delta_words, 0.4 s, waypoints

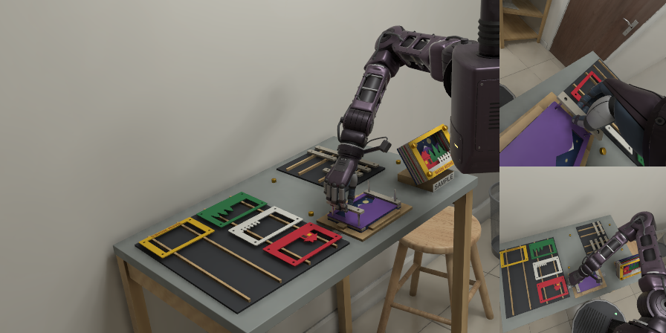R 152 768 1377, 4 100 -3, -66 0 -75, 12, tips 13 27 105, 17 52 105, 4 50 106, -11 48 102, -23 47 91. Base. Camera 834, -5 42 91, 99 11 0

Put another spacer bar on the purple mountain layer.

R down 17 close 12t499511497i500495498m500497499r501498499l500500500 B500500500
